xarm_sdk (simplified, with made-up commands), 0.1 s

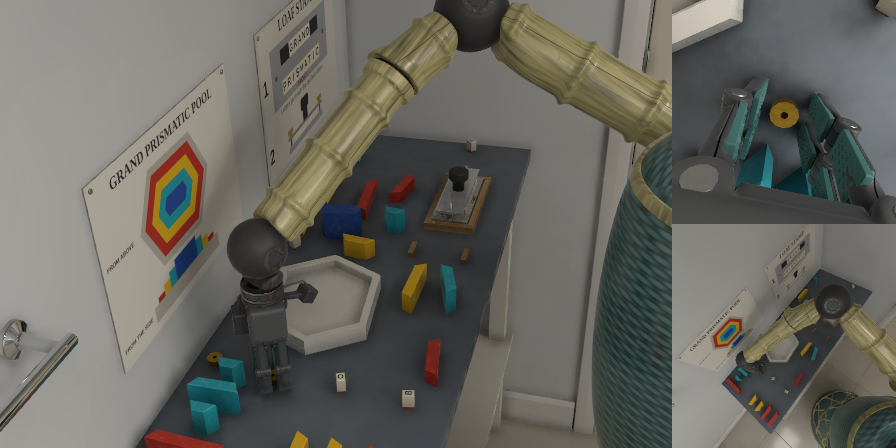R 576 347 870, 0 0 -100, -82 58 0, 40. Base. Camera -259 1017 1791, 60 -60 -52, -73 -68 -5
arm.set_servo_cartesian([575.8, 347.2, 870.0, 179.8, 0.0, -125.2])
arm.set_gripper_position(307)
base.move(0.0, 0.0, 0.0)

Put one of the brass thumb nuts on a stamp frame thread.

arm.set_servo_cartesian([575.9, 347.2, 869.8, 179.9, 0.0, -125.3])
arm.set_gripper_position(94)
